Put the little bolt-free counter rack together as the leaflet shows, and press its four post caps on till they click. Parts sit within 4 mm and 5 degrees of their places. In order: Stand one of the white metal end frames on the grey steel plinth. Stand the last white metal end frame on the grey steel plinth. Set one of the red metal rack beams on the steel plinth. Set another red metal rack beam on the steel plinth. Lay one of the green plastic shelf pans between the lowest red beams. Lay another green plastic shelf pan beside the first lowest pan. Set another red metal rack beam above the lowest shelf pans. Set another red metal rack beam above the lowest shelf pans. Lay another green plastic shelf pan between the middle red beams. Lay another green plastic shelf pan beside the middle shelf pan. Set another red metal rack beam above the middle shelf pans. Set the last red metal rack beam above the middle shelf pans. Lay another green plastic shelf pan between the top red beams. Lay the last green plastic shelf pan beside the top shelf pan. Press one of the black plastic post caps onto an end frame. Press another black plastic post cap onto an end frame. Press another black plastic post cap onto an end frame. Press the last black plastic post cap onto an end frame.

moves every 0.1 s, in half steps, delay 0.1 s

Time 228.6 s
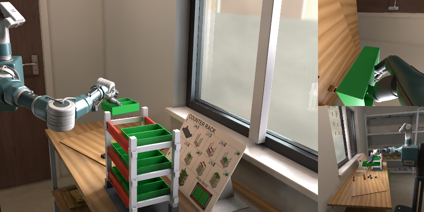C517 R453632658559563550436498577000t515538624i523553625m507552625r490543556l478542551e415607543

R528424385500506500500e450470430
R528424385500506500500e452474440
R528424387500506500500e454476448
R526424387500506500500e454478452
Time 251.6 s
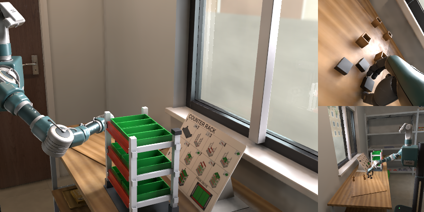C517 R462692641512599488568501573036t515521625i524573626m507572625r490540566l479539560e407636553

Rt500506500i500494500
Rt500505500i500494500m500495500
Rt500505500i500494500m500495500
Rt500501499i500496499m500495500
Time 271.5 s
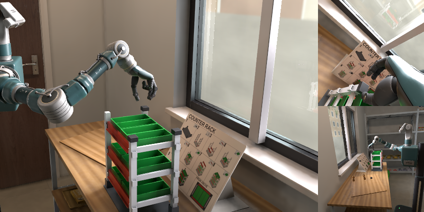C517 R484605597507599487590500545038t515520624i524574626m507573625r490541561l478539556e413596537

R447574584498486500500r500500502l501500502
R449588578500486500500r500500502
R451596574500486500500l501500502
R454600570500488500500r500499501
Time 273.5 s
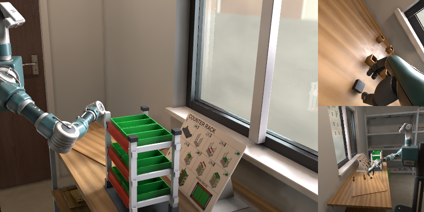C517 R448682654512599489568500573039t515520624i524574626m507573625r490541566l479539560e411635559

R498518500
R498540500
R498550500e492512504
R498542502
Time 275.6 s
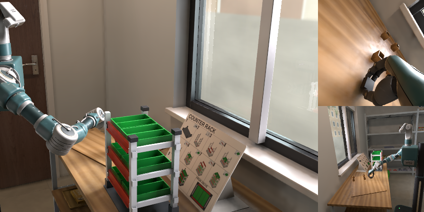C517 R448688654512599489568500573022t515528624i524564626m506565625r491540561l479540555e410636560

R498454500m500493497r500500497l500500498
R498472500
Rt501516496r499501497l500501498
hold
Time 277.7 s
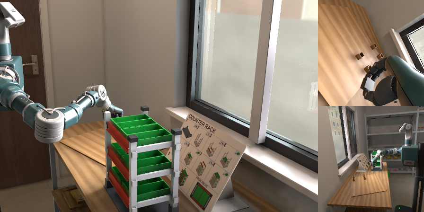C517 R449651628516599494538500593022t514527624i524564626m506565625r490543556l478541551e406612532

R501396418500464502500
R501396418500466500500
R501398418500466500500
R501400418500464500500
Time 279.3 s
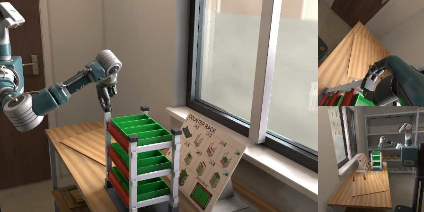C517 R452609573514599508460498592022t514527624i524564626m506565625r490543556l478541551e393595517

Rt503516496
hold
hold
R496502506498502500500
R496504510
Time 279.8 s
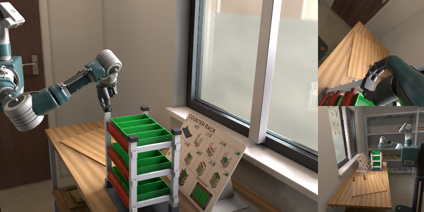C517 R452609573514599508460499592022t515527624i524564626m506565625r490543556l478541551e393595517

R496508508
R498510504
R498514500
R496514500
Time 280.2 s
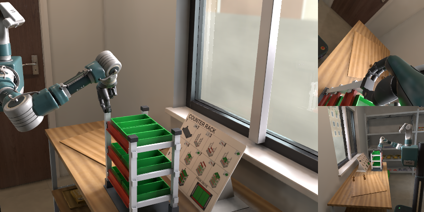C517 R452610574514599507461499592022t515527624i524564626m506565625r490543556l478541551e393596517

R496508502
hold
hold
hold
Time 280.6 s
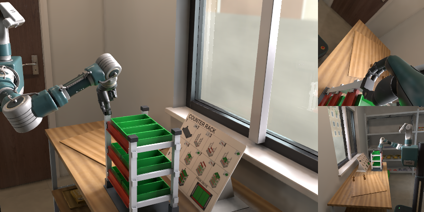C517 R452612574514599507461499592022t515527624i524564626m506565625r490543556l478541551e392596516

R498506502498498500500
R498514502
R498518502498498500500t501516496i498491497m500494498
R498518502498498500500
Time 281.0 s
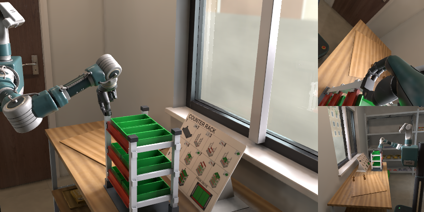C517 R452613574514599506460500592022t515527624i524564625m506565625r490543556l478541551e392596516

R498518502
R498514502
R500502502
R500492502
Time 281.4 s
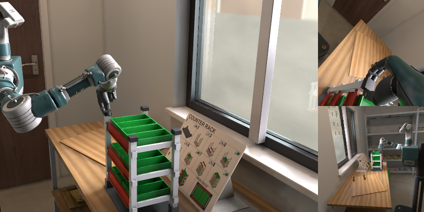C517 R451614574515599506460500591022t514527624i523564625m507564625r490543556l478541551e392597516

R498490502
hold
hold
hold
R496496502t500508498i500495499m500497499
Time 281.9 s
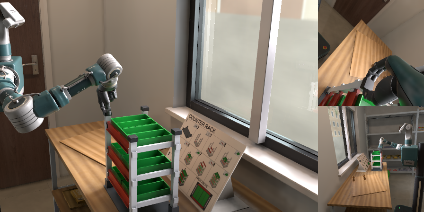C517 R452613574514599506459501591022t515527625i523564625m507565625r490543556l478541551e393596517

R496500502t500500499i500499500m500499500
Rt500499500i500501500m500501500
R498496502t500499500i499502500m500502500
R498480500t500499500i500503500m500503500
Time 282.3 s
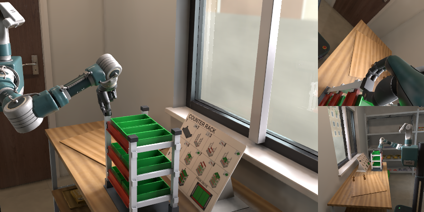C517 R452613574514599506459500591026t515525624i523565626m507566625r490543556l478541551e392596517

R496460502t500498500i500503500m500503500
R486448508t500494500i500506500m500506500r500500503l500500502
R470444513t500495500r500499504l500499503e502480500
R437450524t500497500i500504500r500498507l501498506
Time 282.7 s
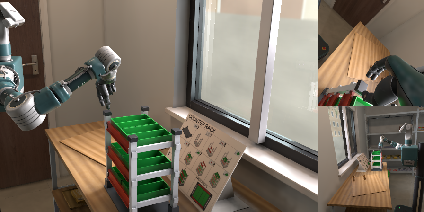C517 R449604575514599506459500591036t515521625i523572626m507572625r490542558l478541553e394594518

R411458533
R399464536r500500504l500500503
R403464537r500500502l500500502
R425472529r500500502l500500502
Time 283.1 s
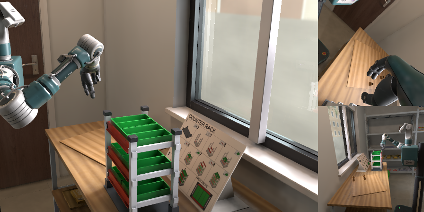C517 R430595581515599505460501591039t515520624i523573626m507573625r490541564l478540558e387591513

R449482522m499500500
R474492513r500500501
hold
hold
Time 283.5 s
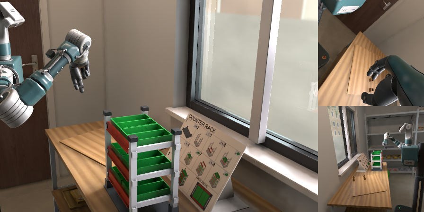C517 R424593584515599506460501591039t515520625i523573626m506573625r490541565l479540559e386591512

hold
hold
hold
hold
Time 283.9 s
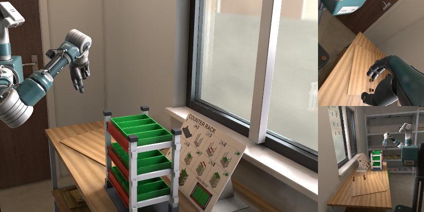C517 R424593584514599506460500591039t515520625i523573626m506573625r490541565l479540559e386591512

hold
hold
hold
hold
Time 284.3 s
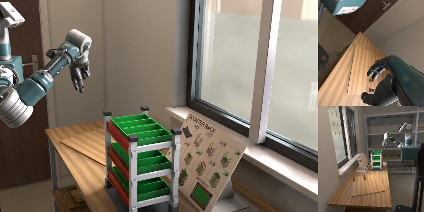C517 R424593584514599506460500591039t515520625i523573626m506573625r490541565l479540559e386591512

done
